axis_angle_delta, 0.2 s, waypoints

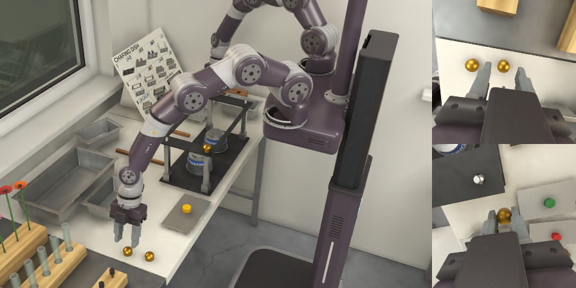R 472 -257 925, 1 21 -98, 100 -2 0, 27. L 398 546 839, 0 21 -98, 100 0 0, 46. Base. Camera -204 1395 1861, 31 -77 -55, -92 -39 4

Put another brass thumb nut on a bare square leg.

right position: 0.1 2.2 8.0; rotation: 0.00 0.03 -1.00 27.6; gripper: 1.9
left position: -0.1 0.0 0.0
base: 0.1 0.0 0.0
